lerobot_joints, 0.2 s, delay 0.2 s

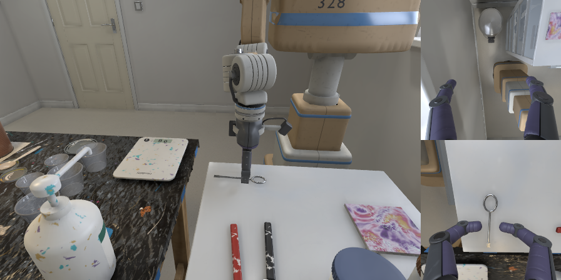R joints 34 0 12 69 -32 -104 23, 469 -296 174, -1 0 -100, 100 -3 -1, 28, tips 0 -23 130, 0 22 131. L joints 122 24 -124 81 -75 31 -128, 455 280 416, 0 0 -100, 0 -100 0, 126, tips 0 75 146, 0 -74 147. Torso joints 543. Camera 914 -324 514, -87 -10 -49, -11 99 -1
{"right_j1.pos": 34.0, "right_j2.pos": -0.4, "right_j3.pos": 12.3, "right_j4.pos": 68.8, "right_j5.pos": -32.3, "right_j6.pos": -103.6, "right_j7.pos": 23.3, "right_grip.pos": 22, "right_thumb_x.pos": 0.0, "right_thumb_y.pos": -23.1, "right_thumb_z.pos": 130.3, "right_index_x.pos": 0.0, "right_index_y.pos": 21.7, "right_index_z.pos": 130.7, "left_j1.pos": 122.4, "left_j2.pos": 24.4, "left_j3.pos": -123.7, "left_j4.pos": 81.4, "left_j5.pos": -75.3, "left_j6.pos": 31.0, "left_j7.pos": -127.6, "left_grip.pos": 100, "left_thumb_x.pos": 0.0, "left_thumb_y.pos": 74.6, "left_thumb_z.pos": 146.0, "left_index_x.pos": 0.0, "left_index_y.pos": -74.1, "left_index_z.pos": 146.5, "t1.pos": 542.8}

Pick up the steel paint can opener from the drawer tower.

{"right_j1.pos": 33.1, "right_j2.pos": -0.8, "right_j3.pos": 11.2, "right_j4.pos": 69.3, "right_j5.pos": -32.0, "right_j6.pos": -103.0, "right_j7.pos": 24.1, "right_grip.pos": 17, "right_thumb_x.pos": 0.0, "right_thumb_y.pos": -18.7, "right_thumb_z.pos": 130.3, "right_index_x.pos": 0.0, "right_index_y.pos": 18.0, "right_index_z.pos": 130.7, "left_j1.pos": 122.4, "left_j2.pos": 24.4, "left_j3.pos": -123.7, "left_j4.pos": 81.4, "left_j5.pos": -75.3, "left_j6.pos": 31.0, "left_j7.pos": -127.6, "left_grip.pos": 100, "left_thumb_x.pos": 0.0, "left_thumb_y.pos": 74.6, "left_thumb_z.pos": 146.0, "left_index_x.pos": 0.0, "left_index_y.pos": -74.1, "left_index_z.pos": 146.5, "t1.pos": 542.8}
